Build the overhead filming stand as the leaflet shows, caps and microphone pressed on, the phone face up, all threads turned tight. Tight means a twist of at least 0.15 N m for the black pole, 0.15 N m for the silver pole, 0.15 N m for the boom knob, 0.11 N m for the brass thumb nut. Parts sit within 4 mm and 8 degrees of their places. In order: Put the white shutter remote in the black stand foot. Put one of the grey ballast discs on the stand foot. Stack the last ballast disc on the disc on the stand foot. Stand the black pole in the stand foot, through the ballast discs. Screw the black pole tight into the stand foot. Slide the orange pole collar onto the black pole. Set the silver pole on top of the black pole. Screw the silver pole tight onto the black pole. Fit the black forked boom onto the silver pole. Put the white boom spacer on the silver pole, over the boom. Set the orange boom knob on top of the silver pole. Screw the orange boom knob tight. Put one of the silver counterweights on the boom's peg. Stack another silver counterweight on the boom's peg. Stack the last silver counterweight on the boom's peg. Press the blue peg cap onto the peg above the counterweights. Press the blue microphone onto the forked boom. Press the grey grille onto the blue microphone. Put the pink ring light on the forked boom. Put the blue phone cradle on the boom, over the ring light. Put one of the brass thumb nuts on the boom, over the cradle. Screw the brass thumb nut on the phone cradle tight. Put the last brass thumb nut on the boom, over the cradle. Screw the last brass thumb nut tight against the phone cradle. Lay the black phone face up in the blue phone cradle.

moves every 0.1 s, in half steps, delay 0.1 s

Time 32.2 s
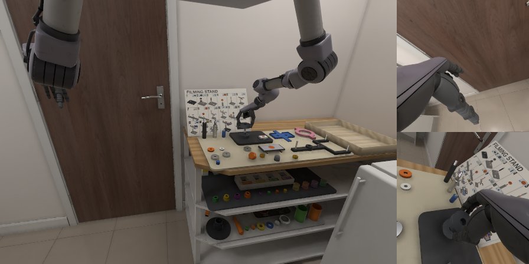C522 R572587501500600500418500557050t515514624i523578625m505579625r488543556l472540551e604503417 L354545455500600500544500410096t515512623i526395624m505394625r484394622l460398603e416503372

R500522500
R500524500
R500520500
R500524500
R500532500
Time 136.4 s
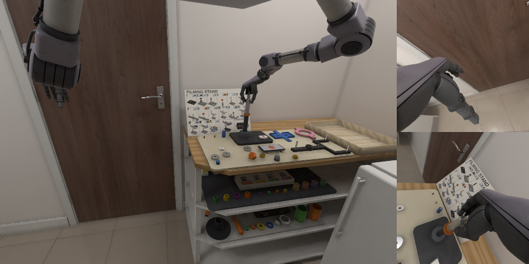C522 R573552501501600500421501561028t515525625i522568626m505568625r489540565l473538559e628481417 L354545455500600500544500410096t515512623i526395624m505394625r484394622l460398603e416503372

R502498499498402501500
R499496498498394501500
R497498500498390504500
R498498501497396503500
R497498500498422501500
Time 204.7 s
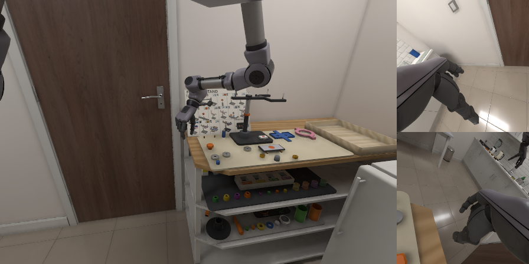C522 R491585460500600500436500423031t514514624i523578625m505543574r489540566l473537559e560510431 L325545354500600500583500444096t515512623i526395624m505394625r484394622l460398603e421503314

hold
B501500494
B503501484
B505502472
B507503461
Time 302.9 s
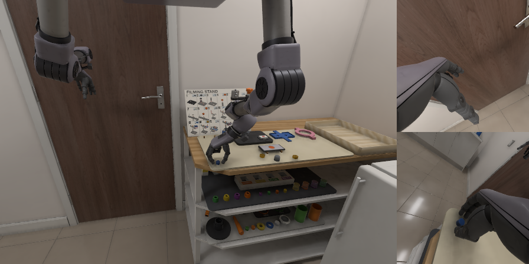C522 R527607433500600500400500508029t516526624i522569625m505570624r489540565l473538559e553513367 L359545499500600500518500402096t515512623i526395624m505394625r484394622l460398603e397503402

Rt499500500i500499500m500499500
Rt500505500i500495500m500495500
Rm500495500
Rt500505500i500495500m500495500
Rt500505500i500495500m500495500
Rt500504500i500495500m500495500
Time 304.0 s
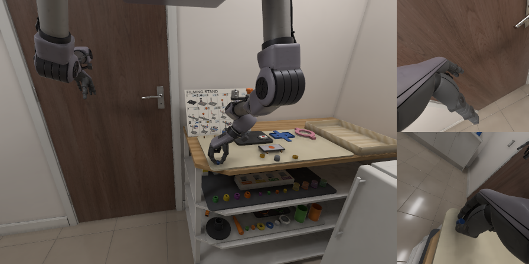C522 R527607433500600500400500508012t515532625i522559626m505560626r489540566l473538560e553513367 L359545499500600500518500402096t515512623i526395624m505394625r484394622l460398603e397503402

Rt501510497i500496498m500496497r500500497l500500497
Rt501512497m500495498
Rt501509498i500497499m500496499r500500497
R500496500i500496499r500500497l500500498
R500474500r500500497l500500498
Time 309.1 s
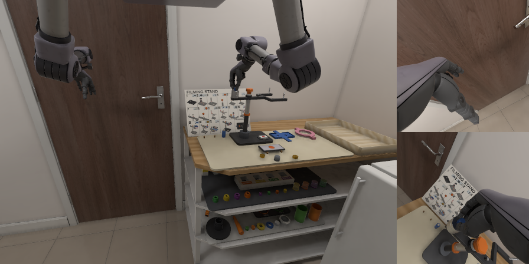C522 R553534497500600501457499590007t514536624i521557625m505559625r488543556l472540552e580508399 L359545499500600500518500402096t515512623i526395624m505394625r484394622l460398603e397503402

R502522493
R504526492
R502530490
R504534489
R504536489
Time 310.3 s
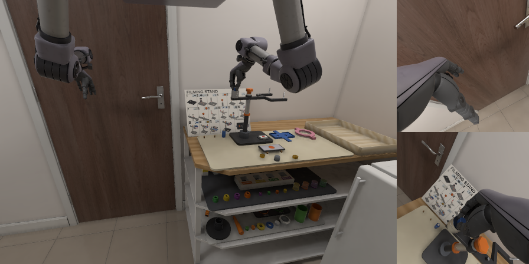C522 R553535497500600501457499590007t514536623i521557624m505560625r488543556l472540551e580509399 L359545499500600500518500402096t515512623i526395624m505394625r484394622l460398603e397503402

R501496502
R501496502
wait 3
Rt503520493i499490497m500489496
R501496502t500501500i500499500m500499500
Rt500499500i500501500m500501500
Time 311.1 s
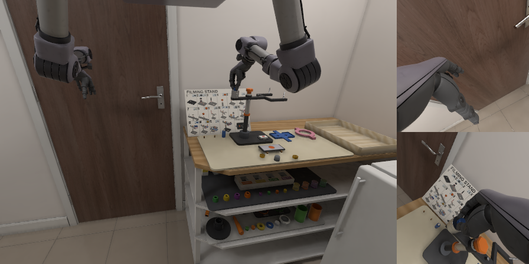C522 R553534497500600500457500590009t514535624i521558625m505560626r488543556l472540551e580508399 L359545499500600500518500402096t515512623i526395624m505394625r484394622l460398603e397503402

hold
Rt500500499i500500499m500501499
R501494502i500500499
R500472503t500496499i500504499m500505499r500500501
R495452507500502500500t500491500i501510500m500508500r500498505l500499504
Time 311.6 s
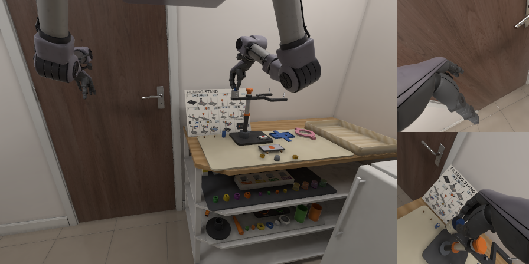C522 R553532497500600500457500590014t514533623i522561624m505563625r488543556l472540551e581508400 L359545499500600500518500402096t515512623i526395624m505394625r484394622l460398603e397503402

R475462520500514500500t501488501i501513501m500510500r500497506l501497505
R453492538500530500500t501490501i501511501m500508500r500497507l501498506
R435538550500540500500i500505501m500505500r500499506l500499505
R432576553499544498500l500500504
R435602547499546498500
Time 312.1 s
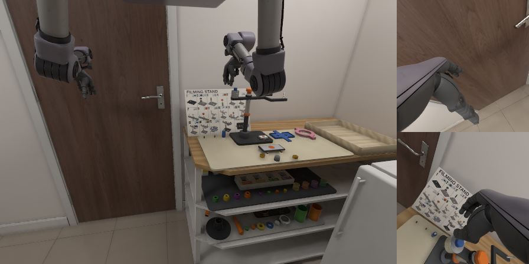C522 R544532506499600500479500598038t515520624i523574625m505574625r489539564l473538558e560514408 L359545499500600500518500402096t515512623i526395624m505394625r484394622l460398603e397503402

R446608541500546497500
R461620532502548499500
R480622519502548499500
R504628502502548499500
R521628491502546499500
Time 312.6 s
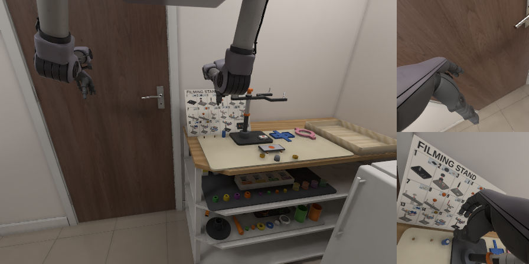C522 R534564514499600499525501597039t515520624i523574626m505574625r489540566l473538559e532515410 L359545499500600500518500402096t515512623i526395624m505394625r484394622l460398603e397503402

R535626479502544499500
R541614477502542499500
R535592479502532499500
R526566484500524500500
R512534490
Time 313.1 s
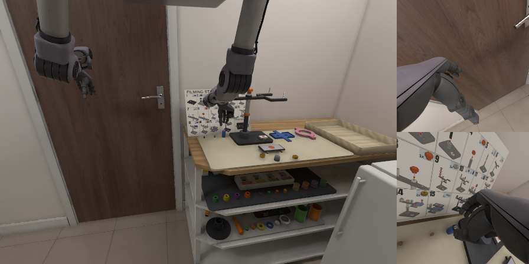C522 R543591509500600500555500583039t515520624i523574626m505574625r489540566l473538559e535514413 L359545499500600500518500402096t515512623i526395624m505394625r484394622l460398603e397503402

R505510496500504500500
hold
R500500500
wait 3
R500516500
R500532500
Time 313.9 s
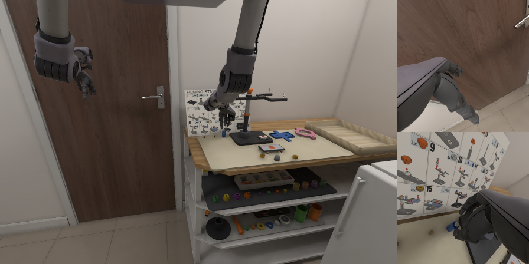C522 R544592509500600500557500582039t515520624i523574626m505574625r489540566l473538559e535514414 L359545499500600500518500402096t515512623i526395624m505394625r484394622l460398603e397503402

R500542500
R501540502
R500532500
R500520500
R499510498
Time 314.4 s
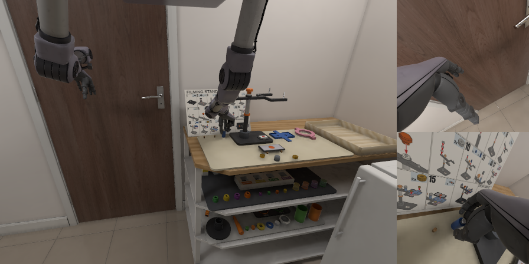C522 R544602509500600500557500582039t515520624i523574626m505574625r489540566l473538559e535512419 L359545499500600500518500402096t515512623i526395624m505394625r484394622l460398603e397503402

R500504500
hold
hold
Rt500502500i500497499m500499500
Rt500505500i499494499m500495500
hold
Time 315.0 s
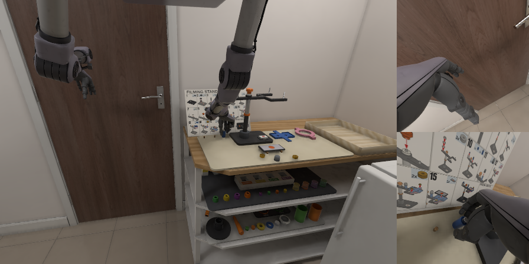C522 R544603509500600500557500582037t515521624i523572625m505574625r489540566l473538559e535512420 L359545499500600500518500402096t515512623i526395624m505394625r484394622l460398603e397503402

Rt500504500i500496500m500495500
Rt500503500i500497500m500495500
Rt500503500i500497500m500495500
Rt500503500i500497500m500495500
Rt500504500i500497500m500495500
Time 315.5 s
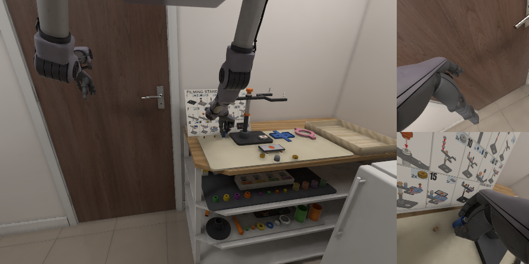C522 R544603509500600500557500582024t515526624i522566625m505565625r489540566l473538559e535512420 L359545499500600500518500402096t515512623i526395624m505394625r484394622l460398603e397503402

Rt500504500i500497500m500495500
Rt500504500i500497500m500495500
Rt500499500i500497500m500499500
Ri500497501
Ri500496501
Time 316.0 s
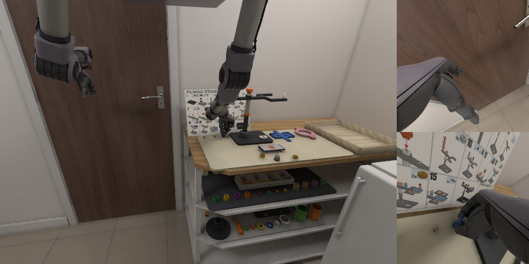C522 R544603509500600500557500582018t515528624i522561625m505561626r489540566l473538559e535512420 L359545499500600500518500402096t515512623i526395624m505394625r484394622l460398603e397503402

Ri500495500
Rt500503499i500498499m500499499
Rt500509498i500497498m500497498r500500499l500500499
Rt501511498m500496499r500500497l500500497
Ri500496499m500496499
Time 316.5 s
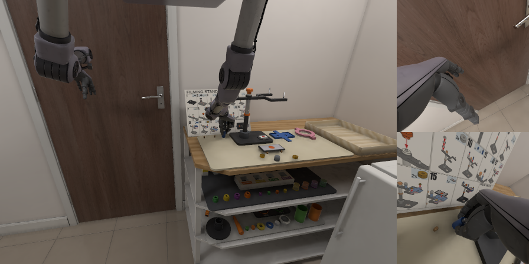C522 R544603509500600500557500582016t515529624i522559625m505560625r489540565l473538559e535512420 L359545499500600500518500402096t515512623i526395624m505394625r484394622l460398603e397503402

Rt501510498i500494499m500495499r500500497
Rt501511497i499493498m500494498r500500497l500500498
R500496500l500500498
R500474500r500500497l500500498
R498446504r500501497l500501498
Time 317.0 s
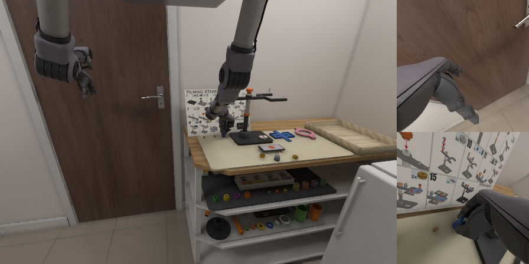C522 R544600509500600500557500582015t515529624i522559625m505560625r489540560l473538555e535513418 L359545499500600500518500402096t515512623i526395624m505394625r484394622l460398603e397503402

R488420523
R478402546t502512497r500501498l500501498
R477392560t502514496i499493497m500493497r500501498l500501498
R487392557t502516495i499492497
R523400535t502514496i499493498r500501499l500501498
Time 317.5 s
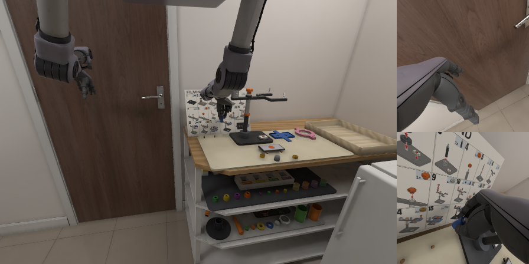C522 R540576520500600500557500582014t515530624i522559625m505559625r488542556l472539552e532512419 L359545499500600500518500402096t515512623i526395624m505394625r484394622l460398603e397503402

R561402518t502511497i500494498m500495497r500502499
R587408502t502512497m500494497
R590412499t501512497
R590412499t501514496i499492497
R590410499t501516495m500493497
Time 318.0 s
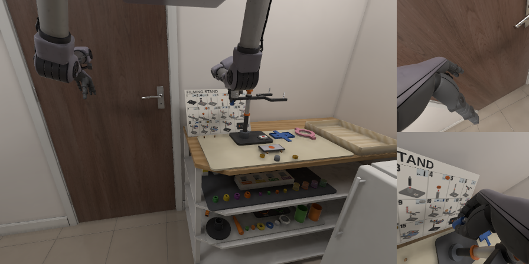C522 R560551521500600500557500582014t515530624i522559625m505559625r488543555l472540551e547512420 L359545499500600500518500402096t515512623i526395624m505394625r484394622l460398603e397503402

R590412494t501511497i500494498m500495498
R591416485
R580436456
R570458428
R550478426t502512497m500494498
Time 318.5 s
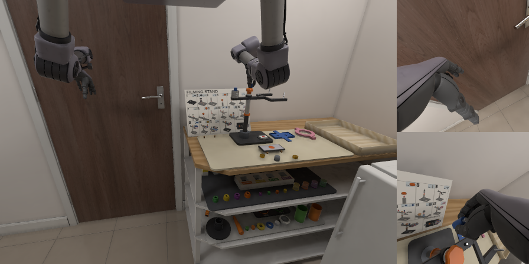C522 R582532512500600500557500582015t515530624i522559625m505559625r488543555l472540550e573509414 L359545499500600500518500402096t515512623i526395624m505394625r484394622l460398603e397503402

R534484444t502514496i499493498m500493497
R516492469t502516496i499492498
Rt501511497i500494498m500495497
hold
hold
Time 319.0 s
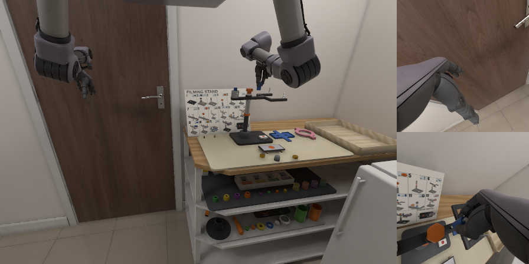C522 R586530505500600500557500582014t515530624i522559625m505559625r488543555l472540550e584506406 L359545499500600500518500402096t515512623i526395624m505394625r484394622l460398603e397503402

hold
hold
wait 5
R503518500498500501500
R504532502
R503534500498500501500
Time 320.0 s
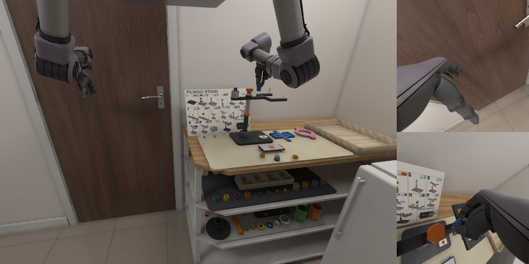C522 R587534505499600499557501582015t515530624i522559625m505559624r488543555l472540550e583506406 L359545499500600500518500402096t515512623i526395624m505394625r484394622l460398603e397503402

R500526500
R500520500
R498516501
R500510500
hold
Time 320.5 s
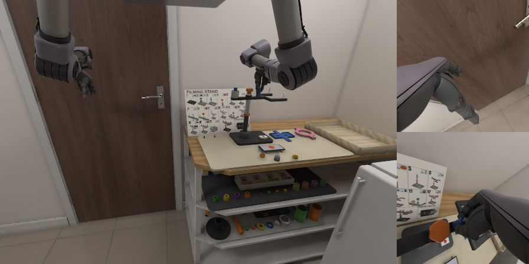C522 R586539505499600499557502582015t515530624i522559625m505559624r488543555l472540550e581507405 L359545499500600500518500402096t515512623i526395624m505394625r484394622l460398603e397503402

hold
Rt502520494i499490497m500491497r500499501l500500501
R500502500t504529488i499485494m500487494
R500506497t504530487m500486493
R500510497t504531487i499484494m500485493
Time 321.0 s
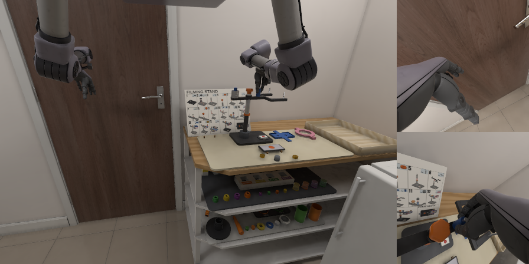C522 R586539505499600499557501582013t515531624i521559625m505559624r488542556l472540551e581507405 L359545499500600500518500402096t515512623i526395624m505394625r484394622l460398603e397503402

R501516494t504534485i499482493m500484492
R499520493t505538482i498480492m500482491l500500499
R500524490t506541478i498478490m500480489
R501530489r500501499
R500534487m500480490
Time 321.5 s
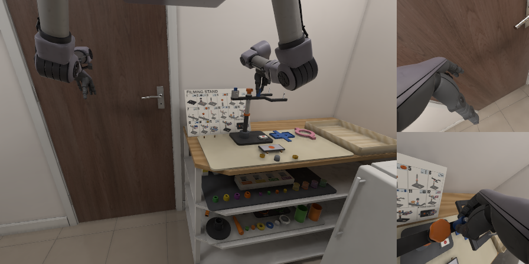C522 R586540505499600500556500583012t515531624i521558625m505559624r488543556l472540551e581508404 L360545499500600500518500402096t515512623i526395624m505394625r484394622l460398603e397503402

R501536486
hold
R501536486
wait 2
R500524490
R501514494
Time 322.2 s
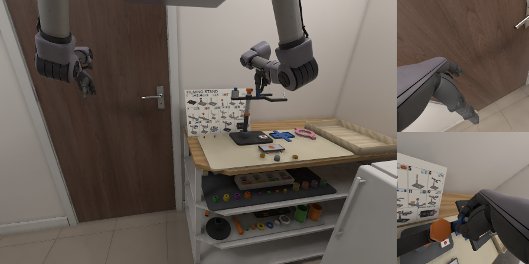C522 R587540505499600501556500583012t515531623i521558625m505558624r488543555l472540550e581508403 L360545499500600500518500402096t515512623i526395624m505394625r484394622l460398603e397503402

R502504499
R501496502
R501494502
hold
hold
hold
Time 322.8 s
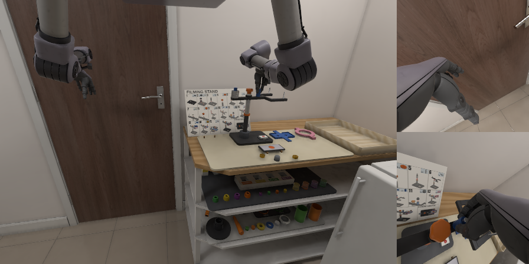C522 R586539505499600499557501582012t515531623i521558625m505558625r488543555l472540550e581508405 L359545499500600500518500402096t515512623i526395624m505394625r484394622l460398603e397503402

hold
Rt502523492i499489496m500490495
Rt500501500i500499500m500499500
Rt500499500i500501500m500501500
hold
Rt500501499i500501499m500501499
R500498500t500500499i500501500m500501500
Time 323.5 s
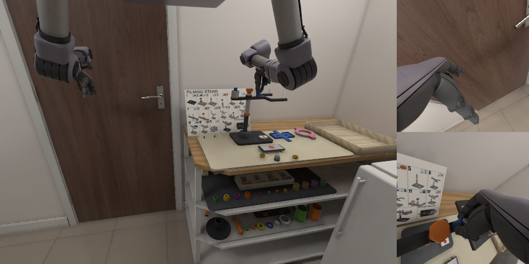C522 R587539505499600499557501582018t515527624i522560625m505560625r488543555l472540550e581507405 L359545499500600500518500402096t515512623i526395624m505394625r484394622l460398603e397503402

Rt500497499i500505500m500505500r500500501
R500496500t500494500i501509500m500510500r500498505l500499504
R500476500t500491501i501512500m500512500r500497506l500499505
R504452499500502500500t500491501i501512500m500511500r500497507l500499506
R525436483500510500500t500495500r500499505l500499505
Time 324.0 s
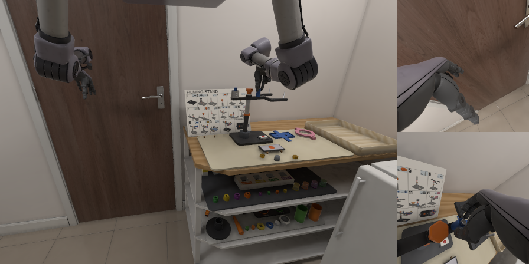C522 R587533505499600499557501582038t515519624i523572625m505572625r489540561l473539555e583506406 L359545499500600500518500402096t515512623i526395624m505394625r484394622l460398603e397503402

R544442462500520500500t500499500r500500504l500499504
R558486438499530498500i500501500r500500503
R556536423498536501500
R536568411498542501500
R517580406500546500500
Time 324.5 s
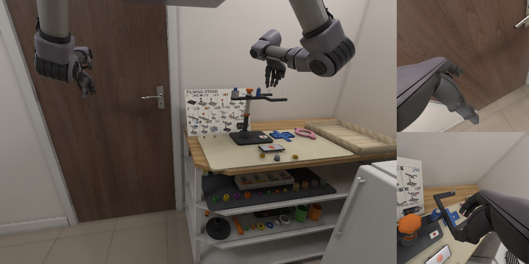C522 R598532491499600499575502566043t515518624i523576625m505576625r489540566l473538559e599496397 L359545499500600500518500402096t515512623i526395624m505394625r484394622l460398603e397503402

R498588406500546500500
R498588406499544498500
R500586408499544498500
R498588406499544498500
R499586410500544497500
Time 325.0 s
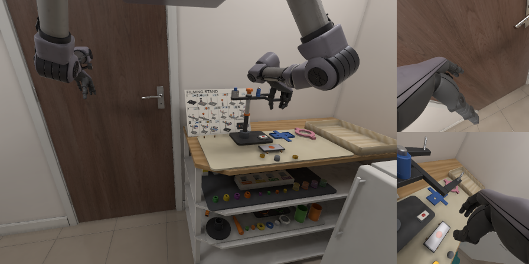C522 R599556464499600500596501527043t515518624i523576625m505576625r489540566l473538559e586504376 L359545499500600500518500402096t515512623i526395624m505394625r484394622l460398603e397503402

R499588410499546498500
R498592422500544500500
R499596436500538500500
R498606450500522500500
R499608464
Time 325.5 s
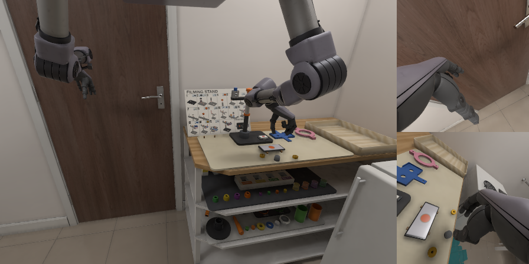C522 R599579446500600500600500493043t515518624i523576625m505576625r489540566l473538559e575508368 L359545499500600500518500402096t515512623i526395624m505394625r484394622l460398603e397503402

R499592480
R500568490500500500500
R499534498
R500510500
hold
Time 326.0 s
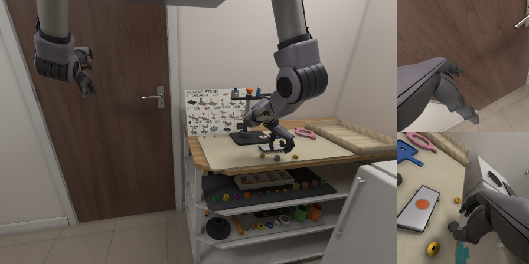C522 R598597442500600500600500492043t515518624i523576625m505576625r489540566l473538559e567511371 L359545499500600500518500402096t515512623i526395624m505394625r484394622l460398603e397503402

hold
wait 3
R500514500
R500528500
R500536500
R500534500
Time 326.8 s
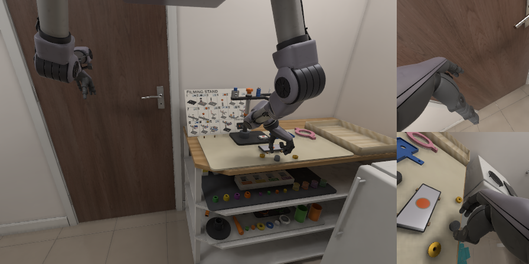C522 R599600442500600500600500492043t515518624i523576625m505576625r489540566l473538559e566512372 L359545499500600500518500402096t515512623i526395624m505394625r484394622l460398603e397503402

R500526500
R500518500
hold
hold
hold
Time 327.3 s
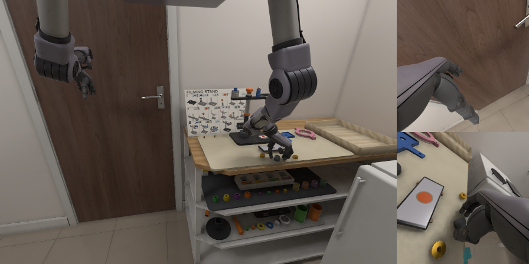C522 R599606442500600500600500492043t515518624i523576625m505576625r489540566l473538559e564513376 L359545499500600500518500402096t515512623i526395624m505394625r484394622l460398603e397503402

hold
Rt500503500i500497500m500497500
Rt500505500i500495500m500496500
Rm500496500
Rt500504500i500495500m500496500
Rt500503500i500495500m500496500
Rt500503500i500495500m500496500
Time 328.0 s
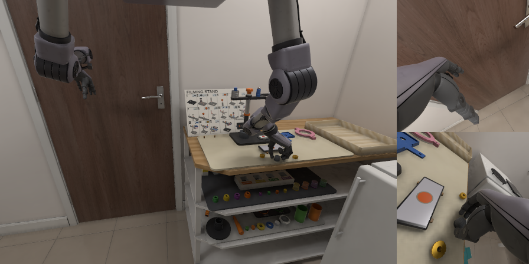C522 R599606442500600500600500492032t515523624i523570625m505570625r489540566l473538559e564513376 L359545499500600500518500402096t515512623i526395624m505394625r484394622l460398603e397503402

Rt500503500i500495500m500496500
Rt500504500i500495500m500496500
Ri500495500m500496500
Rt500504500i500495500m500496500
Rt500499500i500499500m500496500
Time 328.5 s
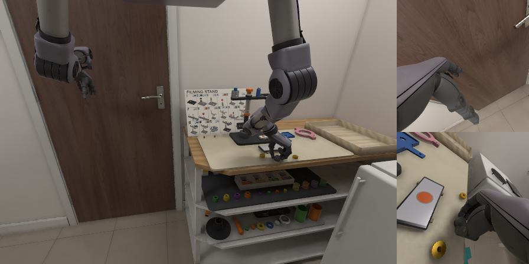C522 R599606442500600500600500492022t515527624i522563625m505564625r489540566l473538559e564513376 L359545499500600500518500402096t515512623i526395624m505394625r484394622l460398603e397503402

Rm500495500
Rt500506499i500497499m500499499
Rt501513497i500494498m500498498r500500497l500500498
Rt501511498i500495499m500500499
Rt501510498m500497499r500500497l500500497
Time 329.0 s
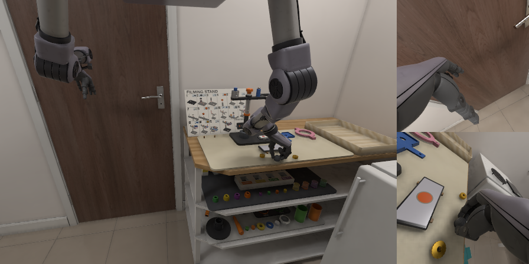C522 R599606442500600500600500492019t515528624i522562625m505563625r489540565l473538558e564513376 L359545499500600500518500402096t515512623i526395624m505394625r484394622l460398603e397503402

Ri500494499m500496499r500500497
Rr500500497l500500498
R498486501i499494498l500500498
R500460503t501510497r500500497l500500498
R500428513500494500500t502511497m500496498l500501498
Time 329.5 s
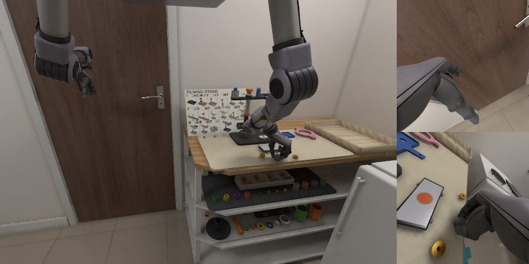C522 R598603442500600500600500492019t515528624i522562626m505563625r489540560l473538555e565513375 L359545499500600500518500402096t515512623i526395624m505394625r484394622l460398603e397503402

R501400527500480500500t502512497i499494498r500501497l500501498
R502382540500472500500t502513497i499493498m500495498l500501498
R501380543499470498500i499492497m500494498l500501498
R499382547500470500500t502513496r500501499
R496384555500470500500l500501499
